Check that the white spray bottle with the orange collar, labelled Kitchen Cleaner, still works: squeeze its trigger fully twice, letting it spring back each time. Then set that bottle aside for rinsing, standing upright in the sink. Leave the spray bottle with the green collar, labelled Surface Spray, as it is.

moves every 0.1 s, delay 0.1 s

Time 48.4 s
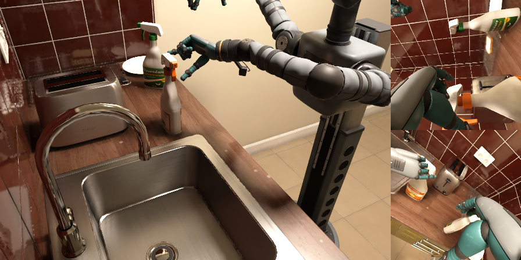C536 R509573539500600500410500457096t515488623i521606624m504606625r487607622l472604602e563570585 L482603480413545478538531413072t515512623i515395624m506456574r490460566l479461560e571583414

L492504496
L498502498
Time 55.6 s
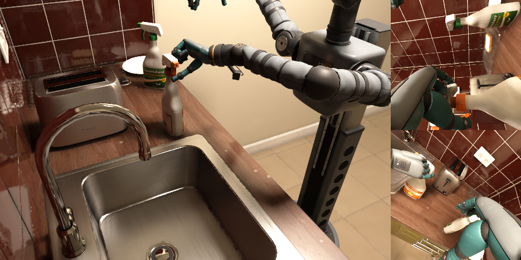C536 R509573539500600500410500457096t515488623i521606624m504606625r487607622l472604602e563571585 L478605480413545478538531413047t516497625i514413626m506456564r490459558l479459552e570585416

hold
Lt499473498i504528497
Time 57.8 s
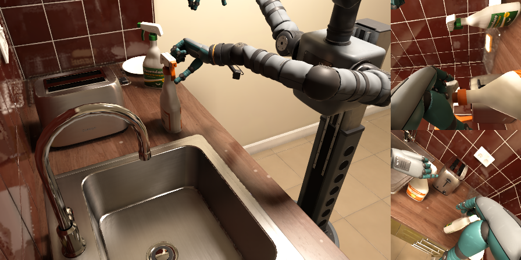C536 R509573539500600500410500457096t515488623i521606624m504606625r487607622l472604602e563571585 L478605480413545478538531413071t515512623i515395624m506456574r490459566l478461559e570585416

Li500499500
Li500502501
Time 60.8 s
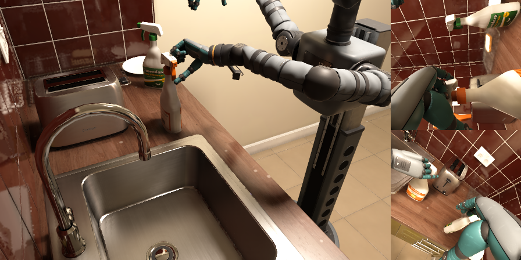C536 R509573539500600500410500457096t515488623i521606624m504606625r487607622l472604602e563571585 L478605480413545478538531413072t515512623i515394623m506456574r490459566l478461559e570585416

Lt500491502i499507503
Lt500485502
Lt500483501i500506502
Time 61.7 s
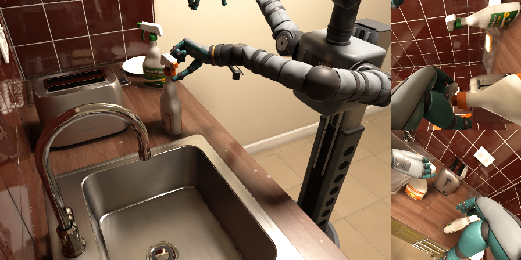C536 R510573539500600500410500457096t515488623i521606624m504606625r487607622l472604602e563571585 L478605480413545478538531413047t517496625i514412627m506456572r490459564l479461558e570585416

Lm500500497r500500497l501500498
Lt500454490m500500497l500500498
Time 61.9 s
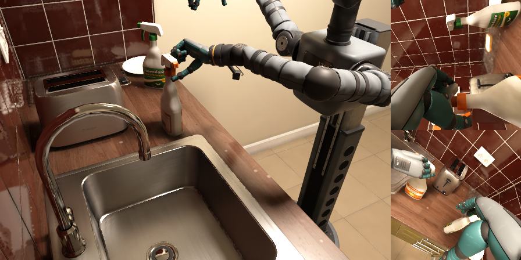C536 R510573539500600500410500457096t515488623i521606624m504606625r487607622l472604602e563571585 L478605479413545478538531413046t517495625i515412627m506456570r490460562l479461556e570585415

Lm500500497r500500497l500500498
hold
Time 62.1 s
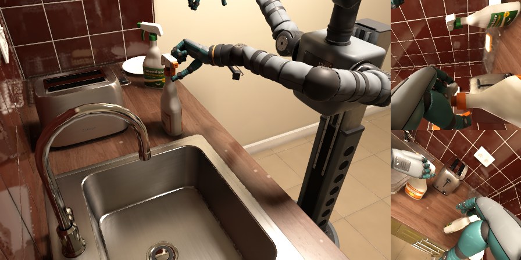C536 R509573539500600500410500457096t515488623i521606624m504606625r487607622l472604602e563571585 L478605480413545478538531413045t516494625i515410627m506456568r490460560l479461555e570585416

Lt500469496i502530498l500500499
Lt500491500i501509501m500500501r500500501l500500501
Lt500501500i500499500
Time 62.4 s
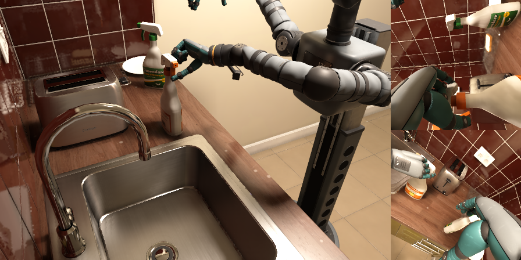C536 R509573539500600500410500457096t515488623i521606624m504606625r487607622l472604602e563571585 L478605480413545478538531413046t516494625i514410627m506456566r490460559l479461554e570585416

Lt500501500
Lt501499501i500500501
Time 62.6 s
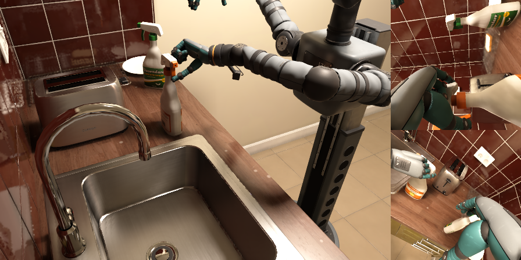C536 R509573539500600500410500457096t515488623i521606624m504606625r487607622l472604602e563571585 L478605479413545478538531413055t515501625i515405626m506456567r490460560l478461555e570585416

Lt502496501i500503501
Lt502501501i500499500m500500502r500500501l501500501
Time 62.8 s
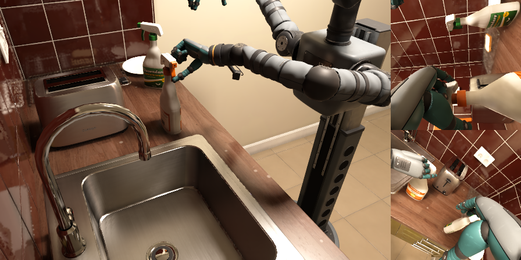C536 R509573539500600500410500457096t515488623i521606624m504606625r487607622l472604602e563571585 L478605480413545478538531413059t514503625i515402626m506456567r490460560l478461555e570585416

Lt502509499i500496499m500500504r500500502l500500502
Lt502509498i500492498m500500505
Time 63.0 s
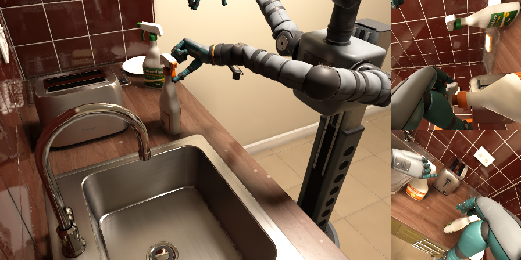C536 R510573539500600500410500457096t515488623i521606624m504606625r487607622l472604602e563571585 L478605480413544478537531413062t515506624i515402626m506456568r490460561l479461555e570585416

Li500491497m500500504r500500502l500500502
L502499499t499503499i500495498m500500503r500500502
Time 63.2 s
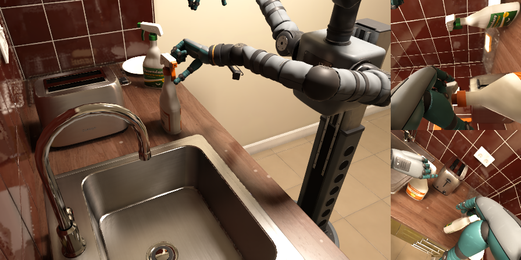C536 R509573539500600500410500457096t515488623i521606624m504606625r487607622l472604602e563571585 L478605480413545478538531413070t516512623i515397625m506456572r490460562l478461557e570585416

Lt499500500i500498499r500500502l500500502
Lr500500502
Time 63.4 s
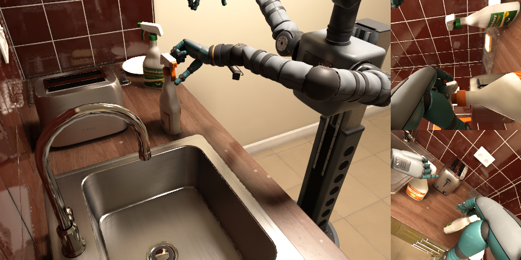C536 R509573539500600500410500457096t515488623i521606624m504606625r487607622l472604602e563571585 L478605480413545478538531413072t516513623i515395624m506456574r490460563l478461558e570585416

Lr500500502
Lt500499500l501500501
Lr500500501
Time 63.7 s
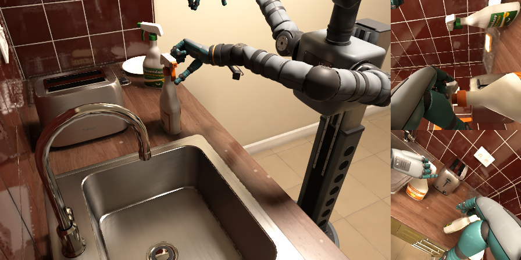C536 R509573539500600500410500457096t515488623i521606624m504606625r487607622l472604602e563571585 L478605480413545478538531413071t515513623i515398625m506456574r490460565l478461559e570585416

Li501495498
hold
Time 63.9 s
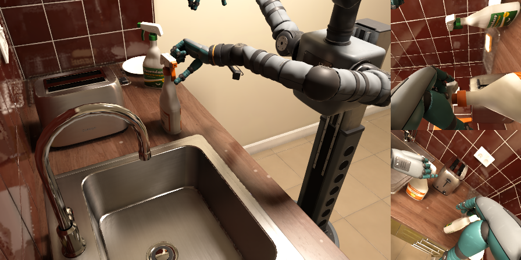C536 R509573539500600500410500457096t515488623i521606624m504606625r487607622l472604602e563571585 L478605480413545478538531413070t515512623i515398625m506456574r490460566l479461559e570585416

hold
Li500497499
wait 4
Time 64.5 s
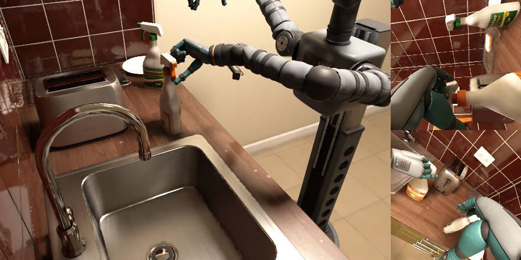C536 R509573539500600500410500457096t515488623i521606624m504606625r487607622l472604602e563571585 L478605480413545478538531413071t515512623i516396624m506456574r490460566l479461559e570585416

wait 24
L513494503
L524487506500499500500
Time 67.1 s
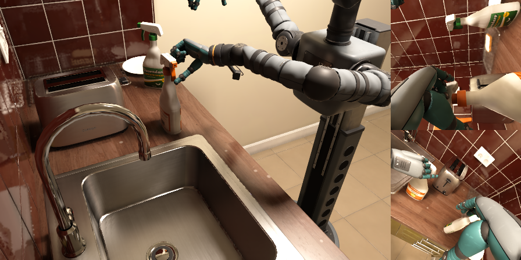C536 R509573539500600500410500457096t515488623i521606624m504606625r487607622l472604602e563571585 L478605480413545478538531413071t515512623i516396624m506456574r490460566l479461559e570585416

L528482507502497498500
L525481506504495495500
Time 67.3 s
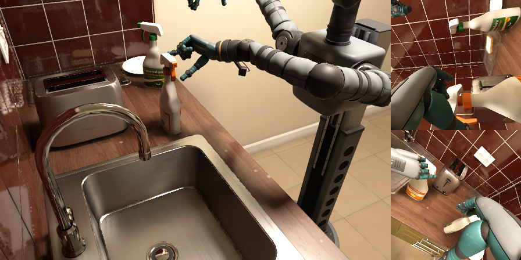C536 R509573539501600500410500457096t515488623i521606624m504606625r487607622l472604602e563571585 L484602481414545478539531413071t515512623i516396624m506456574r490460566l479461559e571583414

L514484503506492491500
L502487500507489489500
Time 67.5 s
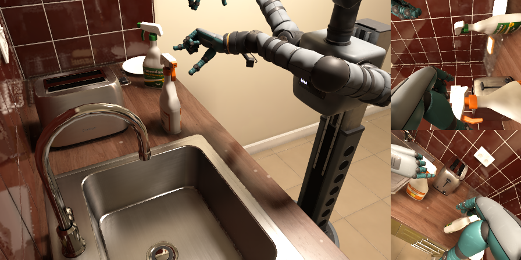C536 R510573539500600500410500457096t515488623i521606624m504606625r487607622l472604602e563571585 L489598482417550476544532416071t515512623i516396624m506456574r490460566l479461559e573579415

L496488499508488489500
L496489498509488489500
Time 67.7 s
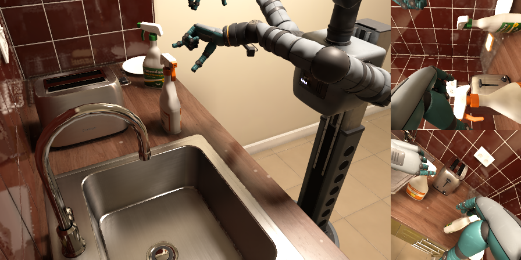C536 R509573539500600500410500457096t515488623i521606624m504606625r487607622l472604602e563571585 L489596482424559471554532422071t515512623i516396624m506456574r490460566l479461559e573575418

L497489498509488488500
L497488498509488488500e496489522
